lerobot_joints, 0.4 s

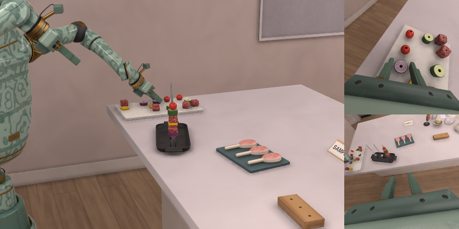R joints 113 46 -72 103 -107 86 -11, 525 -125 391, 48 52 -70, 74 -68 1, 34. L joints 41 95 -66 104 48 -62 -64, 398 661 37, 39 59 -71, 83 -56 0, 43. Torso joints 347. Base. Camera 1447 -1416 734, -40 86 -32, 91 42 -1
{"right_j1.pos": 112.8, "right_j2.pos": 46.2, "right_j3.pos": -71.6, "right_j4.pos": 102.8, "right_j5.pos": -107.2, "right_j6.pos": 86.0, "right_j7.pos": -10.5, "right_grip.pos": 31, "left_j1.pos": 40.8, "left_j2.pos": 95.2, "left_j3.pos": -65.6, "left_j4.pos": 103.8, "left_j5.pos": 48.4, "left_j6.pos": -61.7, "left_j7.pos": -63.8, "left_grip.pos": 39, "t1.pos": 347.3, "forward.pos": 0.0, "left.pos": 0.0, "turn_left.pos": 0.0}

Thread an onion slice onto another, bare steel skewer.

{"right_j1.pos": 112.8, "right_j2.pos": 46.2, "right_j3.pos": -71.6, "right_j4.pos": 102.8, "right_j5.pos": -107.2, "right_j6.pos": 86.0, "right_j7.pos": -10.5, "right_grip.pos": 31, "left_j1.pos": 40.5, "left_j2.pos": 94.8, "left_j3.pos": -65.9, "left_j4.pos": 103.3, "left_j5.pos": 47.6, "left_j6.pos": -61.3, "left_j7.pos": -63.3, "left_grip.pos": 39, "t1.pos": 347.3, "forward.pos": 0.0, "left.pos": 0.0, "turn_left.pos": 0.0}
